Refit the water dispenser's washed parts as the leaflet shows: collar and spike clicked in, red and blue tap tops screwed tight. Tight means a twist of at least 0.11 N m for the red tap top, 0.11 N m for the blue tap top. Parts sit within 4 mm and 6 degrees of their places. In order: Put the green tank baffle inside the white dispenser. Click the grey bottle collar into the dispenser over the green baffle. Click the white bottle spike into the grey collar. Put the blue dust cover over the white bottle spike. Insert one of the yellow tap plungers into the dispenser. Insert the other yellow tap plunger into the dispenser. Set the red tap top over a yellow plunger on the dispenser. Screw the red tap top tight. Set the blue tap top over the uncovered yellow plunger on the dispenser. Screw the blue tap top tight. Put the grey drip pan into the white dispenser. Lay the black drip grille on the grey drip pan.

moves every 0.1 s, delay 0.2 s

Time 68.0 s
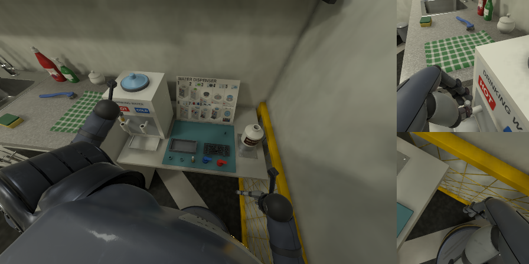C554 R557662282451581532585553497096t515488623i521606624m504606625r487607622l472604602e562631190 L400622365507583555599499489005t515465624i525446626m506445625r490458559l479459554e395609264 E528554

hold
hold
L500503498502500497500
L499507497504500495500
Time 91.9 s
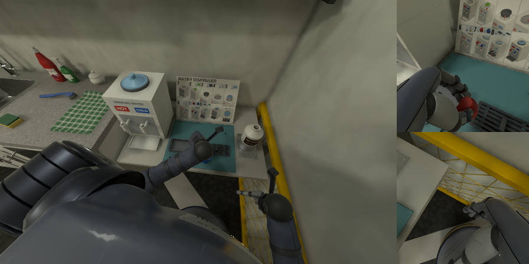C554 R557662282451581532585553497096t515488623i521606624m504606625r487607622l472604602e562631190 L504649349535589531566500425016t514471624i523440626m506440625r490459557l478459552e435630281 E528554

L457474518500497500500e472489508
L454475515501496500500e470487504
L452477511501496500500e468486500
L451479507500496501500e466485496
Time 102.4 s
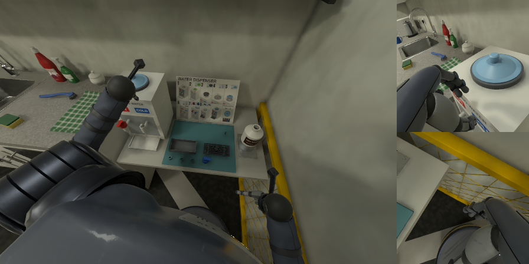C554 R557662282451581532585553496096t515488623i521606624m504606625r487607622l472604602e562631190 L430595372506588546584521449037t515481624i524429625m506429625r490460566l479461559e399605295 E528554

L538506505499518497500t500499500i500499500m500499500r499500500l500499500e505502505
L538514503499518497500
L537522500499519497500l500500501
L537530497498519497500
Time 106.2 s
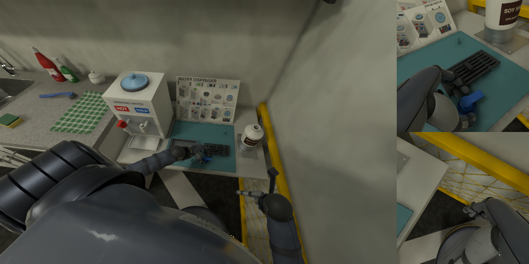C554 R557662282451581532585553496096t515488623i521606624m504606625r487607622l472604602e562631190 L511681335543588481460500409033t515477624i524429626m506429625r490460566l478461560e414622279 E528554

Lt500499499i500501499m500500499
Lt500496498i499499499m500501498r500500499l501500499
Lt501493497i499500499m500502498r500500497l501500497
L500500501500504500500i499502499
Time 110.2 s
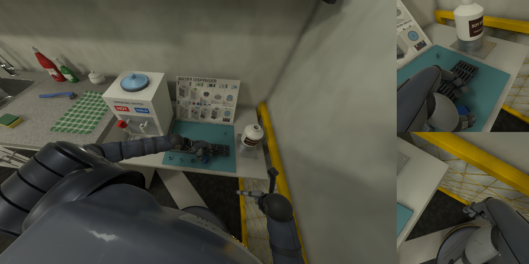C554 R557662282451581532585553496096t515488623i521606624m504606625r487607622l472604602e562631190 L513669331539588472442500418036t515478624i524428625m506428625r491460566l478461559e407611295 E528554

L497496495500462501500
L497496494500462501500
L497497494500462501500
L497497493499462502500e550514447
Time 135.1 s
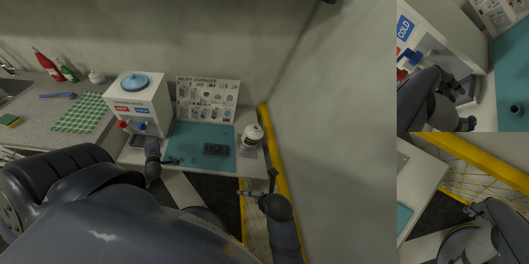C554 R557662282451581532585553496096t515488623i521606624m504606625r487607622l472604602e562631190 L446669338481594529523533409025t515482625i515429625m506457574r490460566l479461559e404614244 E528554

L541496502501485488500t501495499i501508499m500500499r500500499l500500499e545524504
L542496502502485488500t500497500i500502500m500499500r500499500l501500500e536519514
L542496501503486489500t500495500m500500501e530516521
L541497501503486489500t500498500i500501500m500500501e528513523
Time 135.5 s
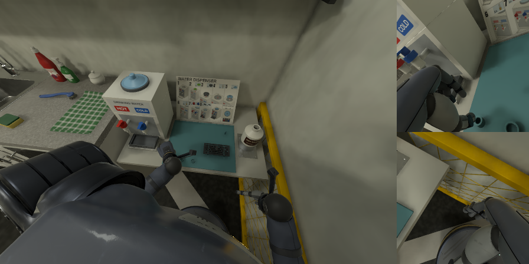C554 R557662282451581532585553496096t515488623i521606624m504606625r487607622l472604602e562631190 L467667339493596528551527418014t515476624i516436625m506457573r490460566l479461559e427627247 E528554

L541497502503485489500t501490497i501510497m500500498r500500498l500500499e529511525
L542497502504485489500t500499500i500499500m500499500r500501500l499500500e531509526
L542497501505486490500i499496501m500500501e531508525
L541498501505486490500r500500501l500500501e536506518
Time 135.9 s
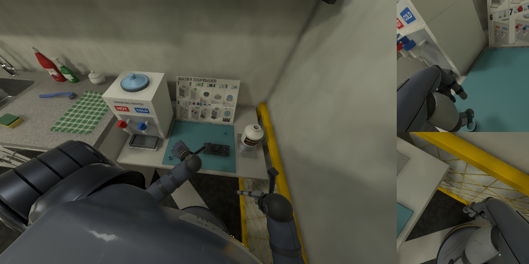C554 R557662282451581532585553496096t515488623i521606624m504606625r487607622l472604602e562631190 L486666340502594533572522434006t516469623i516440624m506456573r490460565l479461559e439633257 E528554

L541498502506485490500e543504509
L543499502506485490500e544501510
L543500502507486491500e539498518
L542500503507486491500e535496524
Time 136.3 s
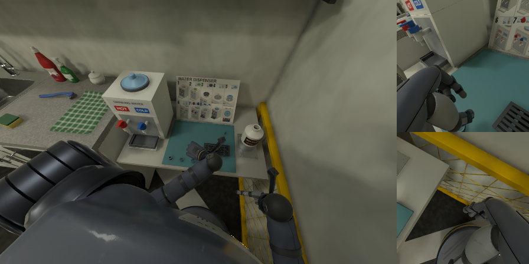C554 R557662282451581532585553496096t515488623i521606624m504606625r487607622l472604602e562631190 L504665341507590542587515453012t515473624i515434626m506457575r490460566l479461560e457634264 E528554

L542500503508486491500e535494528
L541502503508486492500e535491530
L532511506506489494500e528490529
L521518509504494496500e519491525
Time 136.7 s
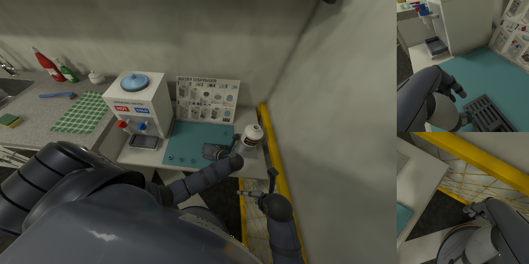C554 R557662282451581532585553496096t515488623i521606624m504606625r487607622l472604602e562631190 L523665343508583555596508474012t515473624i515434626m506457575r490460566l479461560e472631275 E528554

L509513507501497498500e509494514
hold
L499500500
L500500499500501500500
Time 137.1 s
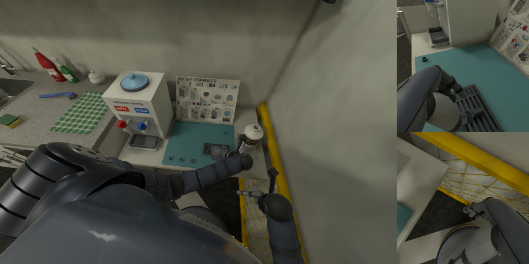C554 R557662282451581532585553496096t515488623i521606624m504606625r487607622l472604602e562631189 L528670346506581558598506481012t515473624i515434626m506457575r490460566l479461560e478629282 E528554

L500500500
L500502501
L501510504e501498507
L502519508e502496514
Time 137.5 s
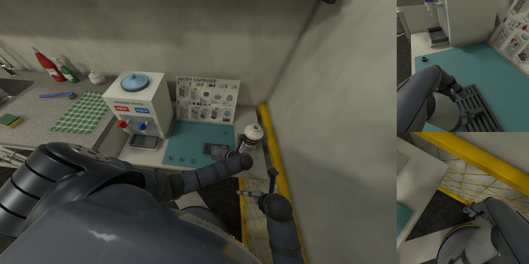C554 R557662282451581532585553496096t515488623i521606624m504606625r487607622l472604602e562631190 L528670346507581558598506480012t515473624i515434626m506457575r490460566l479461560e477629282 E528554

L502523511e504495516
L502523511e505494515
L502519508e505494512
L501514506e504495508
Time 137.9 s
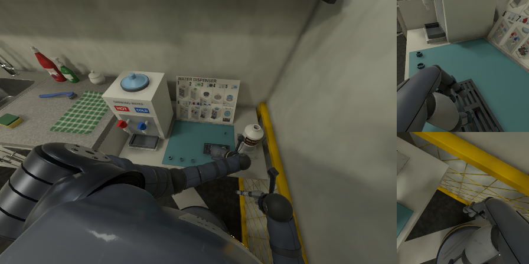C554 R557662282451581532585553496096t515488623i521606624m504606625r487607622l472604602e562631190 L529678349507581558598506480012t515473624i515434626m506457575r490460566l479461560e478627286 E528554

hold
hold
L500501500
hold
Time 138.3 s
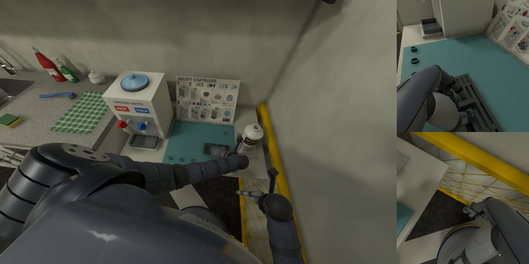C554 R557662282451581532585553496096t515488623i521606624m504606625r487607622l472604602e562631190 L529683352507581558598506480012t516472624i515434626m506457575r490460566l479461560e480625290 E528554

hold
Lt499496500i501505500
Lt499495500
Li500506500
Lt499496500i500506500
Lt498496500i500506500
Lt498496500i500501500
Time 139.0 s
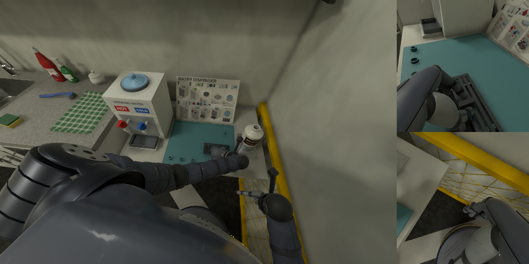C554 R557662282451581532585553496096t515488623i521606624m504606625r487607622l472604602e562631190 L529683352507581558598506480005t516468624i516440626m506457575r490460566l479461560e480625290 E528554

Lt499495500
Lt499497499i501506498m500500499
Lt500494498i502512497m500500498r500500498l500500498
Lt500490496i503516495m500500497r500500497l501500497
L500499500t500489496m500500497
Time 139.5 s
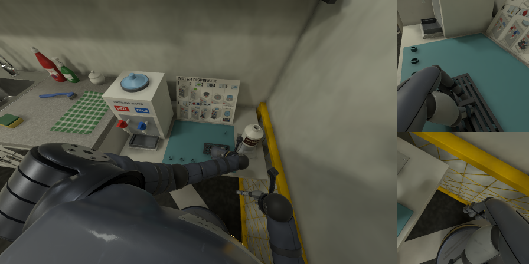C554 R557662282451581532585553496096t515488623i521606624m504606625r487607622l472604602e562631190 L529683352507581558598506480001t516465625i516441626m506457575r490460566l479461560e480625290 E528554

L500489500t499490497i501511496m500500497r500500497l501499497e495499506
L498478500t499494498i500507498m500500497r500500497e489500510
L487474500t501494498i501506498m500500497l500500498e478505506
L473476498t501493498i501508498m500500497r500500497l500500498e467508501
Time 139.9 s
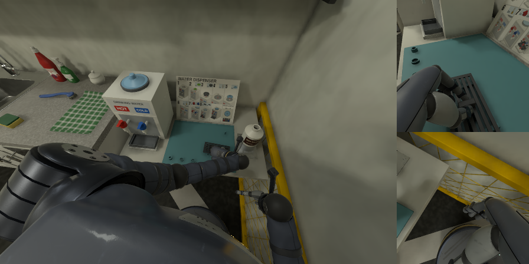C554 R557662282451581532585553496096t515488623i521606624m504606625r487607622l472604602e562631190 L529680351507581558598506480001t515466624i516444626m506456570r490460562l479460556e478625292 E528554

L459482497t502491498i502509497m500500497
L451489497t502490497i502510496m500500497r500499498l500499498
L448494496t502488497i502511496m500500497r499499498l500499498
L448495496t501487496i501511496e451506484
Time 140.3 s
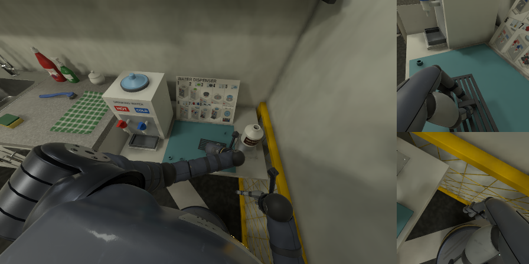C554 R557662282451581532585553497096t515488623i521606624m504606625r487607622l472604602e562631190 L516671350507581558598505480001t515466624i516444626m506456567r491460559l479460554e460629292 E528554

L448495496m500499498r500499498l500499499e456506472
L448495496t501490497i501510497l500499499e461505464
L448496496t502489496i502511496r500499499e464502460
L448497496t502488496i502512495r499499499e468499458
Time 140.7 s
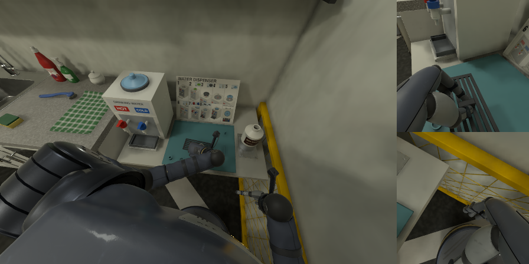C554 R557662282451581532585553496096t515488623i521606624m504606625r487607622l472604602e562631190 L494668348507581558598505480001t515465624i516444626m506456564r490459557l478459552e441631281 E528554

L447497497m500500499e467494463
L447498497t502489497i502512496r500499499e461489475
L448499497t502490497i502510497e456484484
L448499497t502494498i501506498r500499500e456480487
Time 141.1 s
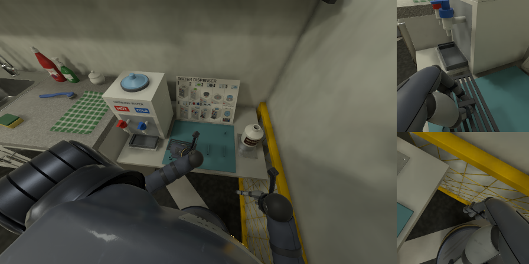C554 R557662282451581532585553497096t515488623i521606624m504606625r487607622l472604602e562631190 L470667347507581558598505480001t516466624i516444625m506455563r490458556l478458551e425629266 E528554

L448499497m500500502r500500502l500501501e457476488
L448499497i500505498m500501503l501501502e459474488
L448499498t501494499r500501502e461472489
L447500499m500500502r500501502e463469489
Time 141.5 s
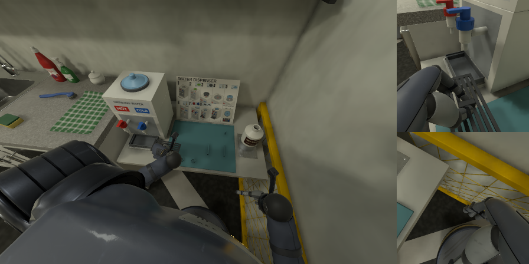C554 R557662282451581532585553496096t515488623i521606624m504606625r487607622l472604602e562631190 L448666345507581558598506480002t517466624i516443626m506455564r490457557l478459552e407619261 E528554

L447500499e466468490
L448500500e470468491
L453503504e482478488
L460507509e494490488
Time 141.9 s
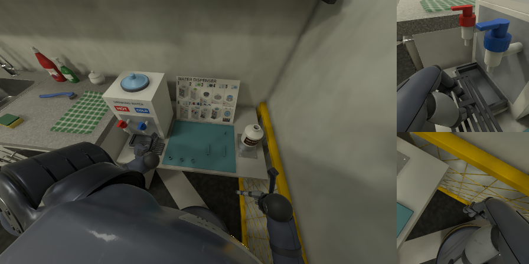C554 R557662282451581532585553496096t515488623i521606624m504606625r487607622l472604602e562631190 L425666345507581558598506480002t517466625i516443626m506456566r490458559l479459553e392605256 E528554

L476512515i501507498l500500501
L491513519t501493498i501508498
L499509513t501491497i501509497m500500499r500499499l500500499
Lt501490497i502510497m500500498r500499498l500499498
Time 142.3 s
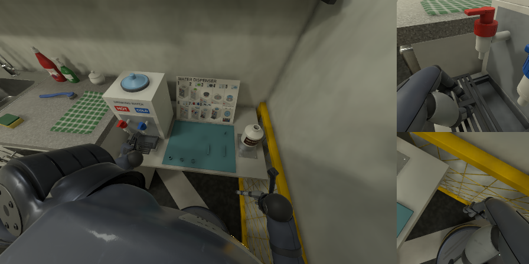C554 R557662283451581532585553497096t515488623i521606624m504606625r487607622l472604602e562631190 L411670350507581558598506480002t517466625i516443626m506456566r490458559l479459554e391604256 E528554

Lt501492497i502509497
L500499499501500500500t501495498i501506498
Lm500500501l501501501
Lr500501501
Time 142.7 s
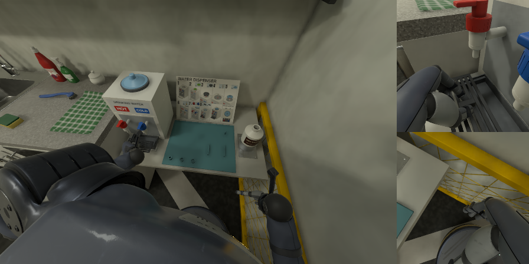C554 R557662282451581532585553496096t515488623i521606624m504606625r487607622l472604602e562631189 L411672352507581558598506480001t517466624i516443626m507455565r490457558l478459552e392605257 E528554

L501500502i500505499m500500502
L502502511498498501500
L503505521496496502500
L504508527496496502500e512515529
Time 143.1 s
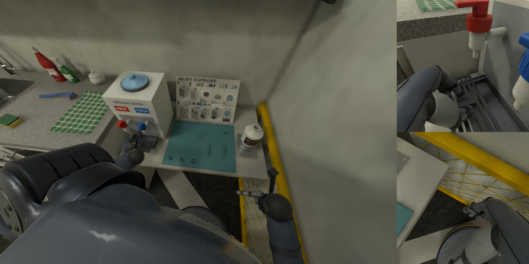C554 R557662282451581532585553496096t515488623i521606624m504606625r487607622l472604602e562631190 L411672353507581559598506481002t517466624i516443626m507456566r490458558l479460553e393607258 E528554

L504509527496497502500t500493499i501506498r500500501l500500501e513513529
L502510519496498502500e512510521
L502510511497499501500t500492498i501508497
L503507506t501494498i501506498m500500499r500499499l500500499
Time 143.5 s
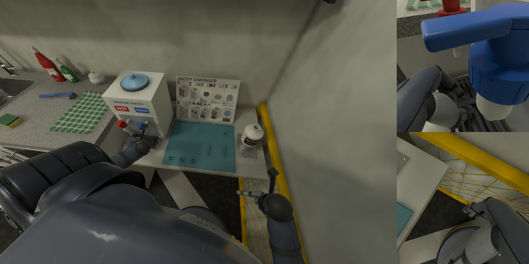C554 R557662282451581532585553496096t515488623i521606624m504606625r487607622l472604602e562631189 L412675363501584554599508485002t517466624i516443626m507456567r490458559l479460553e398612269 E528554

L504502505
L502502503501500499500
L500503500503500498500m500500501r500501500l500500501
L500504499505500498500i501507498
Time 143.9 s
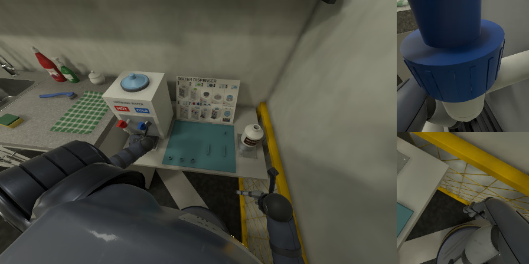C554 R557662282451581532585553496096t515488623i521606624m504606625r487607622l472604602e562631190 L413678366500585552599508486002t516466624i516443626m507455566r490458559l478460553e401614271 E528554

L500504499504500498500t501493498i501508498m500501500
L499502499t501495499i501506498
L498501499501500499500
hold
